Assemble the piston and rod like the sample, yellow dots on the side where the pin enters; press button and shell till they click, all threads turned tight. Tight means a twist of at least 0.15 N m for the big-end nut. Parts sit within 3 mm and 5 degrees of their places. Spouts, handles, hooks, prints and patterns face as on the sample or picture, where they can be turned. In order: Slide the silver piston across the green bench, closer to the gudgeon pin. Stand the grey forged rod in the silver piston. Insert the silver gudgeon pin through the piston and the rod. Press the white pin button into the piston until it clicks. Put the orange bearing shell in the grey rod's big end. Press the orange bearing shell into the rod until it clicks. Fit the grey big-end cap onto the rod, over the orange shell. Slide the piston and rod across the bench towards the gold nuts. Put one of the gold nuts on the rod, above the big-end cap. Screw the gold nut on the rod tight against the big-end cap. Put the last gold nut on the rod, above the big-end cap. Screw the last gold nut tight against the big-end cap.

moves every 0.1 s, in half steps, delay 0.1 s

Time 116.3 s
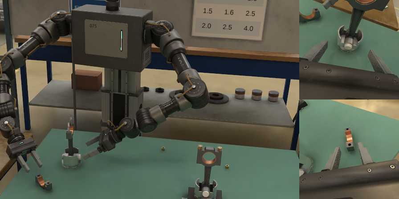C522 R396727620561550439429501430045e342657715 L441724655414552497497500600106e556659666

R519532482 L452526499
R522538479 L439536498e435526493
R522538479 L439536498
R515532483 L450530498500500500500
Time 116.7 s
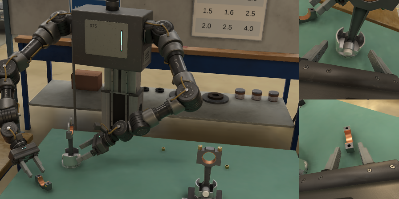C522 R400734617561550439429500429045e351662711 L431730655414552498497500600106e544664665

R511520489 L466520500
R508510493 L481510501
L494504500
R500502500
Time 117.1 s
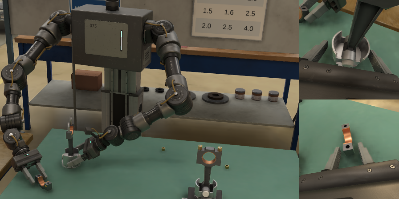C522 R403737614561550439429500429045e356664710 L425734655414551498497500600106e539667666

L500500500
R500500500500500500463 L500500500500500500460
hold
hold
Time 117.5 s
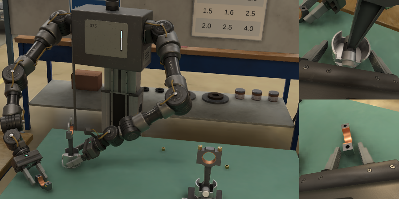C522 R402738614561550439429500429044e357664710 L425734655414551498497500600106e538667666

hold
hold
hold
hold
